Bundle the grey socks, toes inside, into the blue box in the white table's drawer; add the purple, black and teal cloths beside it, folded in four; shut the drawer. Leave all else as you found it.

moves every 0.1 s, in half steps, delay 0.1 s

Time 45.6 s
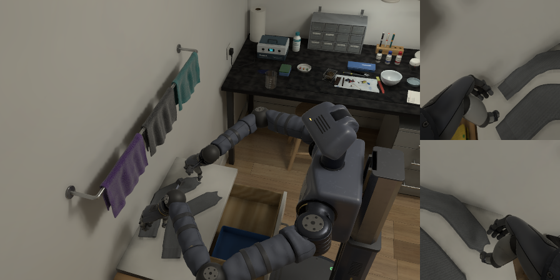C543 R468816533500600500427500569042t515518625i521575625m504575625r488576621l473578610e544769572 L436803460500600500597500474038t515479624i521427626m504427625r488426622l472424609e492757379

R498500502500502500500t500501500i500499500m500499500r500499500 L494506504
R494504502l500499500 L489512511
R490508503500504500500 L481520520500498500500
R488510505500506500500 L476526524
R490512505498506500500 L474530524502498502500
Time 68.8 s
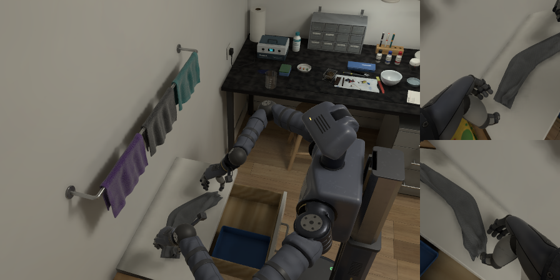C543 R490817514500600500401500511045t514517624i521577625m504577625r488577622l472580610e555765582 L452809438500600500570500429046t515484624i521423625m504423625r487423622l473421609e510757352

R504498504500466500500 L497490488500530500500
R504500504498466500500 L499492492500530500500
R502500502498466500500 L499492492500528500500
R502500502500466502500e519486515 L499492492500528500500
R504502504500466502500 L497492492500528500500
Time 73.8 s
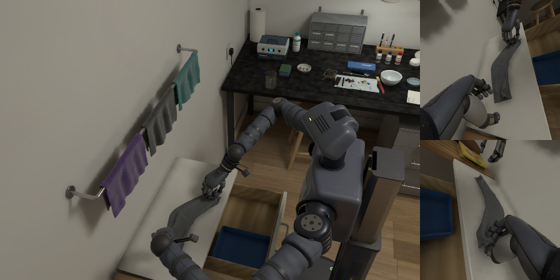C543 R491830514491599494416490447016t516536622i521566624m504569624r488567622l472570609e567769589 L451805434500600501521501402046t515484624i521423625m504423625r487423622l473421609e509756353

Rm500498501r500496500l500496500
Rt500496502l500497500
R502506500t499496501r500499500
Rt499495501i500502501m500501500r500501500l500501500
Rt499492501i500504501m500503500r500505500l500506500
Rt500490501i500505500m500503500r500508500l500508500
Ri501505501m500503501
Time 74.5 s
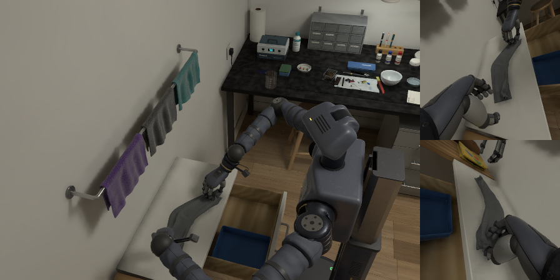C543 R491830514491599494416489447022t515531623i521568625m504569625r488567622l472569609e567769589 L451805434500600501521501402046t515484624i521423625m504423625r487423622l473421609e509756353

Rt500490502
Rt500494502r500498500l500498500
R502506502t500502500i500497499m500498499r500494500l500494500
Rt501509499i499494499m500496499
Rt501511498i499493499m500496499
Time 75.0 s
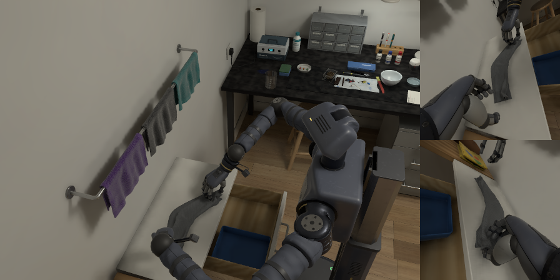C543 R491829514491599494416490447023t515530623i521568625m504569625r488566622l472568609e567769589 L451805434500600501521501402046t515484624i521423625m504423625r487423622l473421609e509756353

Rt501513496i500493498m500496499r500498500
Rt501517494i500489497m500494499r500497500l500498500
Rt501515494i500489497m500494499l500497500
Rt502515494i499489497m500494499r500497500
R500506502t501510496m500495499r500497500l500497500
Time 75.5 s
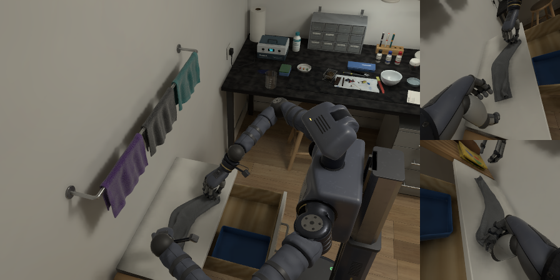C543 R491830514491599494416489447000t516546619i520561624m504561624r488561622l473563609e567769589 L451805434500600501521501402046t515484624i521423625m504423625r487423622l473421609e509756353

Rt500506498i500492498r500497500l500497500
Rt500501500i500494499m500498500r500497500l500497500
Rt500498502i500496500m500499501
Ri500497500r500498500l500498500
Rt500499501l500498500
R502508502t500502499i500496499m500498500r500498500l500498500
Rt501509496i500493498m500496499l500498500
Rt501514494i500490497m500495498
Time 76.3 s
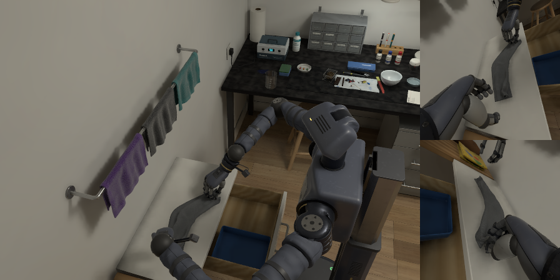C543 R491830514491599494416489447000t516544621i521559624m504559624r488557622l473558609e567769589 L451805434500600501521501402046t515484624i521423625m504423625r487423622l473421609e509756353

R502506502t503525487i499484494m501492497
Rt504530482i499480491m501490496
Rt504530482i499479491r500499500l500499500
Rm500490496r500498500
R502508500t504529482m500489496l500498500
Ri491483493r500498500
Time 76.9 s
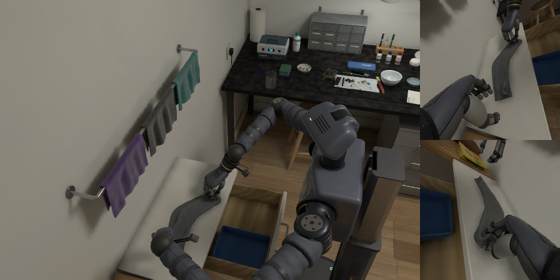C543 R491830514491599494416489447000t516549620i530554623m504558624r488555622l473557609e567769589 L451805434500600501521501402046t515484624i521423625m504423625r487423622l473421609e509756353

Rt504527482m501489496r500498500l500498500
R502506502500500498500i491483493
R500508502t506528482i492481491m501488495
Rr500499500l500499500
Rt506528482i494479490
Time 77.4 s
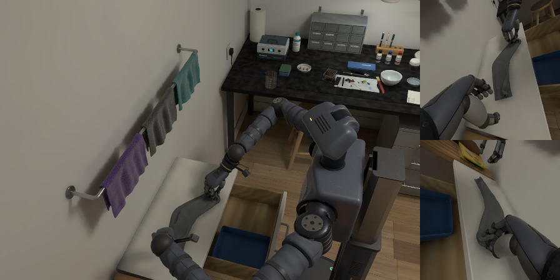C543 R491829514491599494416489447000t515550620i527556625m503558624r488553622l473555609e567769589 L451805434500600501521501402046t515484624i521423625m504423625r487423622l473421609e509756353

Ri492481491m502487495r500499500
R500506502
R498502502i497477489
R496496500502500498500
R496486496502500496500l500499500
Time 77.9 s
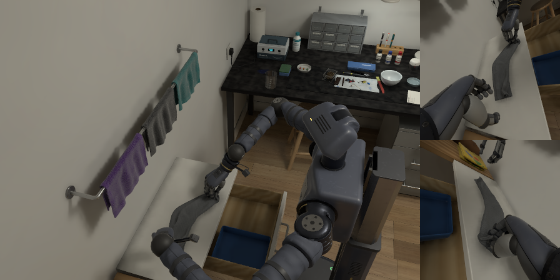C543 R491829514491599494416489447000t512551619i520559626m503560626r488552622l473554609e567769589 L451805434500600501521501402046t515484624i521423625m504423625r487423622l473421609e509756353

R494478494504500496500
R491474493504498498500
R489474493502498498500
R489476493502498496500
R489478491502498496500
